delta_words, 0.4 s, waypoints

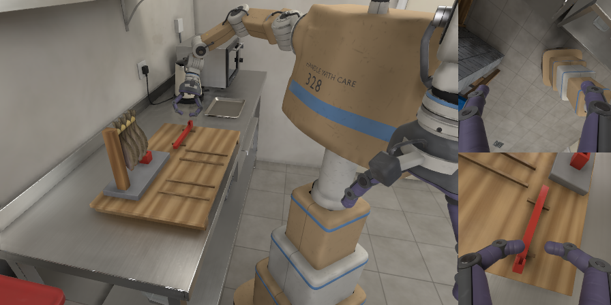R -180 507 1066, -15 79 -59, -97 -24 -7, 24, tips 0 -21 130, 0 20 131. L 202 263 222, 0 100 0, -45 0 89, 126, tips 0 75 146, 0 -74 147. Base. Camera 1531, 0 54 84, 100 -1 0

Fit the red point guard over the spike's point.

R right 11 down 35 away 31 tipaway 4 cw 18 tipright 14 open 1t500500500i500501500 L right 0 tipaway 0 B500500500
